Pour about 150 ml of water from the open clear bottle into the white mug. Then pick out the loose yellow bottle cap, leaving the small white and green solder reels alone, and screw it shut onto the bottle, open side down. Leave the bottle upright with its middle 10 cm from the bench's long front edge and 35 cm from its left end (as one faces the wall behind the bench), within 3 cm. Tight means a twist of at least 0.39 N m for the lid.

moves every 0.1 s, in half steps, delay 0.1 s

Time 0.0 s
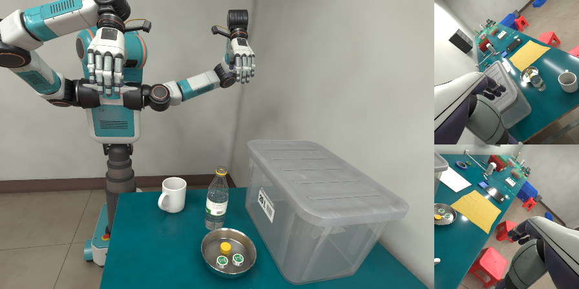C523 R440533400500600500524500403093t515490622i521603619m504605623r487605619l472601598e358518422 L519527471500600500475500597093t515510622i521397619m504395623r487394619l472398598e514536552

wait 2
R505502504502500497500
R510510507508502493500
R516516512514504488500e501506496
R522520517522506484500e500504497 L499498502
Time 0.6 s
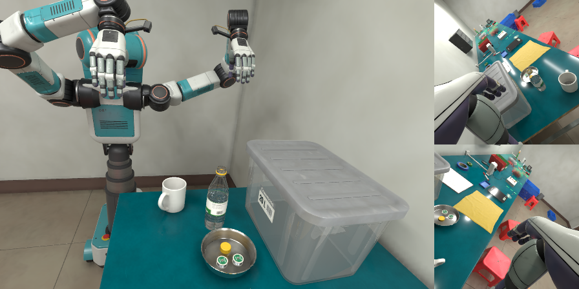C523 R442534401504600504524503403093t515490622i521603619m504605623r487605619l472601598e358518422 L519527470500600500475500597093t515510622i521397619m504395623r487394619l472398598e514536552

R528524523527508480500e500512493
R534528528532510477500e503516490
R540530533539514475500e503518490
R543528540549518472500e501520488
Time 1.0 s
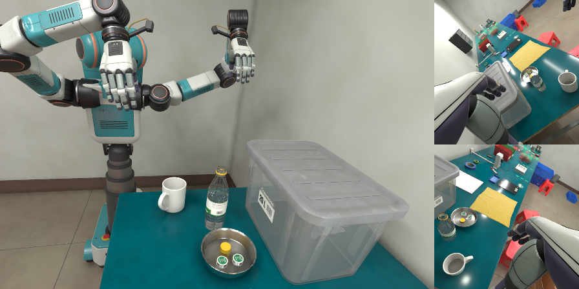C523 R450540407520595525519521404093t515490622i521603619m504605623r487605619l472602598e358521420 L519527471500600500475500597093t515510622i521397619m504395623r487394619l472398598e514536552

R543524545557522471500e501524486
R545518547564528471500e501526486
R547512551572534474500e502526487
R548504549580538477500e502534484
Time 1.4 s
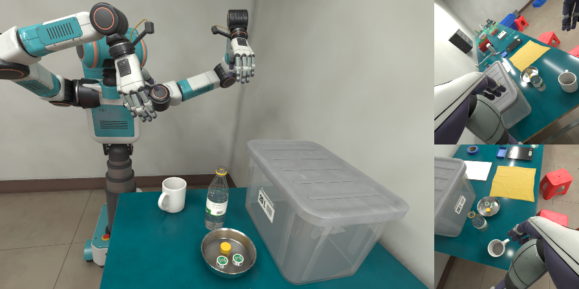C523 R461544419546569556510559420093t515490622i521603619m504605623r487605619l472602598e359526418 L519527471500600500475500597093t515510622i521397619m504395623r487394619l472398598e514536552

R548494546587542481500e500538483
R545486539596546485500e502536484
R544478528606548492500e501536486
R541472516613548500500e501540486
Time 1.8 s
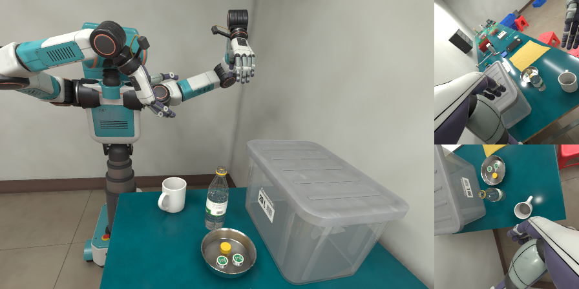C523 R472540428573517566501597474093t515490622i521603619m504605623r487605619l472602598e359533414 L519527471500600500475500597093t515510622i521397619m504395623r487394619l472398598e514536552

R537470501618546506500e501542486
R534472485623546513500e499544484
R532476471628542519500e500544487
R528486456632538524500e501544488
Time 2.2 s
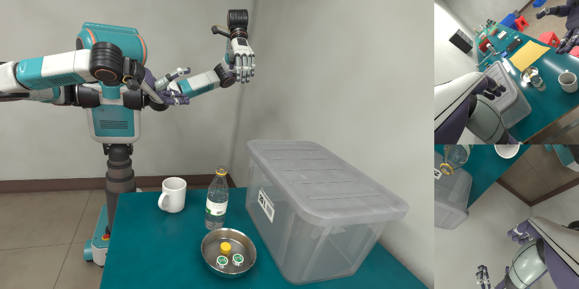C523 R481533426593477530501580560093t515490622i521603619m504605623r487605619l472602598e360541411 L519527471500600500475500597093t515510622i521397619m504395623r487394619l472398598e514536552

R525494444637534528500e501548488
R521506438638528529500e500550490
R519520432638524529500e499548492
R517530428638520529500e499544494
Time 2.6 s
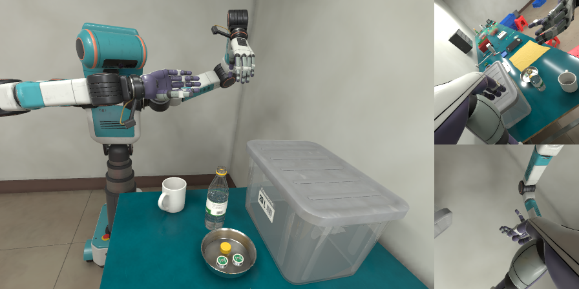C523 R487533412599492486513490599093t515490622i521603619m504605623r487605619l472602598e360551409 L519527471500600500475500597093t515510622i521397619m504395623r487394619l472398598e514536552

R514544428637516528500e498544496
R510554430635514524500e498544496
R507564435632512522500e498544496
R505568441626510520500e497542498
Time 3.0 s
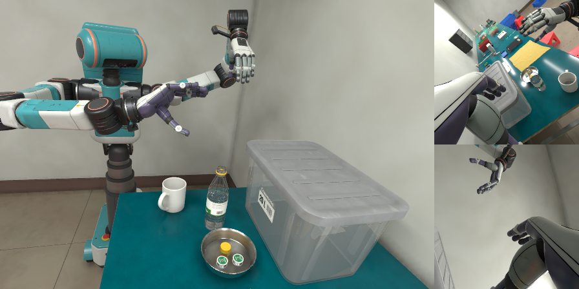C523 R490545396594531487533415541093t515490622i521603619m504605623r487605619l472602598e360560408 L519527471500600500475500597093t515510622i521397619m504395623r487394619l472398598e514536552

R503572447620510518500
R501576456614510516500
R499576464605510514500
R497572470596510512500
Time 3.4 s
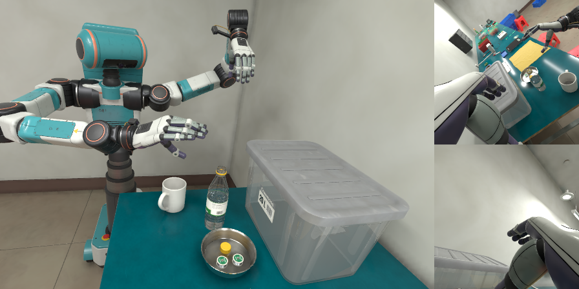C523 R491562387589542516545421459093t515490622i521603619m504605623r487605619l472602598e359568408 L519527471500600500475500597093t515510622i521397619m504395623r487394619l472398598e514536552

R496570475587510511500
R496566482577510508500
R497558488567508508500e500522503
R496550492557508508500e499506502
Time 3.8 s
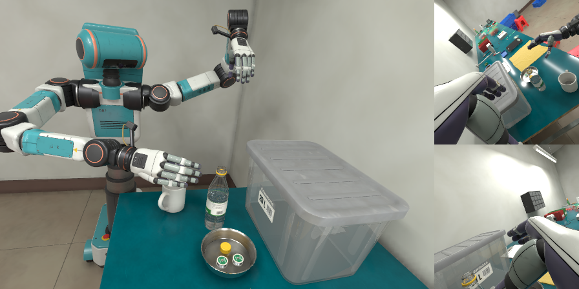C523 R490577382588532534545466417093t515490622i521603619m504605623r487605619l472602598e359575408 L519527471500600500475500597093t515510622i521397619m504395623r487394619l472398598e514536552

R496538495545508507500e499508502
R497532498535506504500e499512502
R498522499525504504500e499508502
R497510500513502502500e500504500
